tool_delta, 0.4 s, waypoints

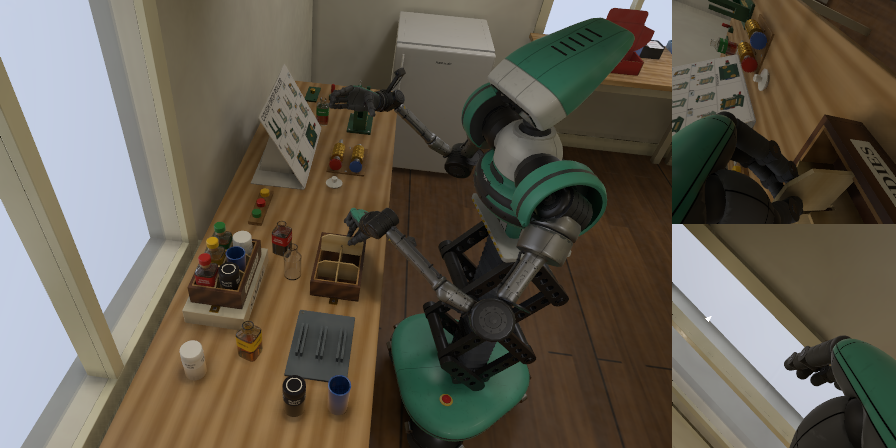R 88 676 1298, -21 -10 -97, -92 -31 23, 96, tips 15 -12 123, 21 106 124, 4 106 125, -13 107 122, -28 104 102. L 95 954 1031, -46 88 13, -17 5 -98, 0, tips 15 -38 124, 24 -52 125, 6 -52 125, -11 -43 56, -22 -42 51. Base. Camera 1061, 3 66 75, 100 -5 0

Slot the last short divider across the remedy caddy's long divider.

R500500500 L505501510t501488496i499506498m500505497r500500500l501501501
